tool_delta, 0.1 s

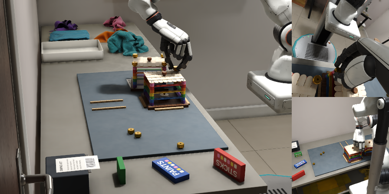R 116 572 1853, 0 100 1, 97 0 -23, 14, tips 22 50 176, 34 87 178, 9 85 177, -15 61 80, -31 60 72. Base. Camera 711, 0 36 93, 100 0 0

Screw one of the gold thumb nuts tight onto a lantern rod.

R500500500500500494503t499498500i500501500m500502500r500500500l501500500 B500500500
